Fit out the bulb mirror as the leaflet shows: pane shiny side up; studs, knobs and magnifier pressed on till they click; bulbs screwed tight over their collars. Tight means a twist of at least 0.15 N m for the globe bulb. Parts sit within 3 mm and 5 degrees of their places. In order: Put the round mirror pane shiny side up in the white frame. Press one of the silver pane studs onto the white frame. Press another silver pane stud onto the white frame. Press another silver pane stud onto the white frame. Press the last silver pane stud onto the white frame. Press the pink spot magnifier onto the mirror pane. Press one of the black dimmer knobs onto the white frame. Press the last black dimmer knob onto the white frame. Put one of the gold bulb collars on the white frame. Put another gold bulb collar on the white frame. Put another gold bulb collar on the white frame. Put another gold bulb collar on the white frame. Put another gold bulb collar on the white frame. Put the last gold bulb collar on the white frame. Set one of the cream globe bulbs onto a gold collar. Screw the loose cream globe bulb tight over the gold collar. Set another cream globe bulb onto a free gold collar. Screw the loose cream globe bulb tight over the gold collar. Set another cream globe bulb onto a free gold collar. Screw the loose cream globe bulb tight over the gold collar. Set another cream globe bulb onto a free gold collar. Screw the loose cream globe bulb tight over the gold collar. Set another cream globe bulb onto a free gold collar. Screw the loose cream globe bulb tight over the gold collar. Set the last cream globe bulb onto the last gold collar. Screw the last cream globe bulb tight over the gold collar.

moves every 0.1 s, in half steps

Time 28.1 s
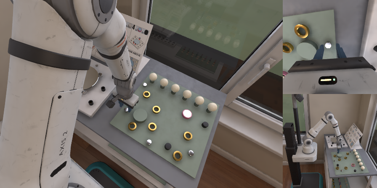C556 R492662336500600500417500555041e479518299

R508504491498500501500
R507510492
R502516499
R500518500
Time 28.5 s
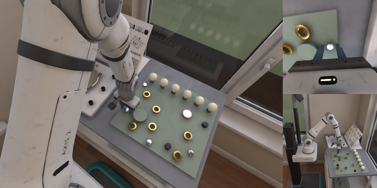C556 R493665335500600500417500555041e480520300

R500516500
R500510500
hold
hold
R500502500500500500460
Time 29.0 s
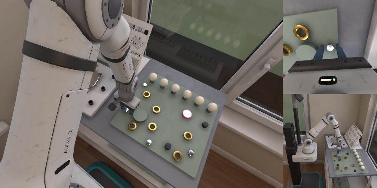C556 R493666335500600500417500555041e481521301

hold
hold
hold
hold
